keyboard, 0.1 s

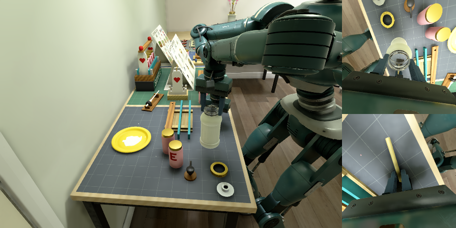R 181 550 767, -1 100 1, 88 1 -47, 13. L 126 379 600, 0 100 0, -86 0 51, 54. Base. Camera 1316, -3 54 84, 100 5 0

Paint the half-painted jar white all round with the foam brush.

R> x13 L> x10
